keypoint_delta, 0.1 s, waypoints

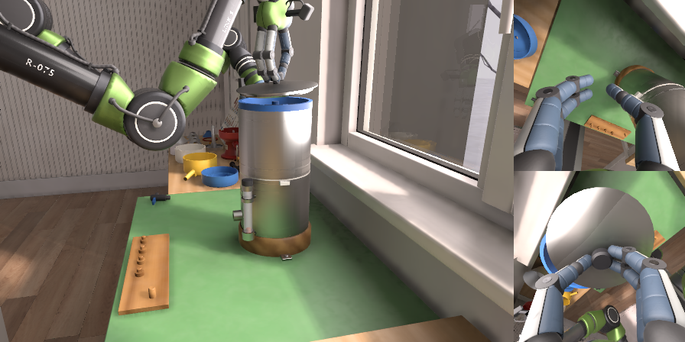R 40 38 805, 4 100 5, -55 6 -83, 20, tips 0 -17 144, 12 20 146, -12 19 146. L -6 189 1081, 8 100 -1, 64 -6 -77, 18, tips 0 18 145, 12 -17 146, -12 -17 146. Base. Camera 452, 0 29 96, 100 1 0

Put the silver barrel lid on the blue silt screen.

R524499591491501488506499511t500519492i500484494m500484495 L500500500503499496498500503t500501500i500501500m500500500 B500500500
